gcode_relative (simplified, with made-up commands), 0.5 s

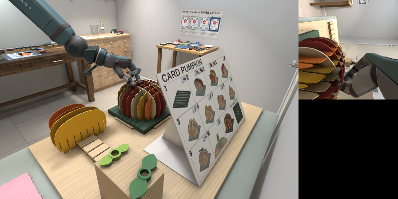R 130 -792 1002, -42 -63 -65, 73 -67 18, 1, tips 15 35 124, 16 59 126, 7 44 74. Base. Camera -465 -844 1246, 88 0 -47, 1 -100 1

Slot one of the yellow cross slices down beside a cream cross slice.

G91 G1 X-55.0 Y56.6 Z10.7 A0.7 B1.3 C-3.2 S2.7
M100 (thumb) 0.0 -0.9 0.0
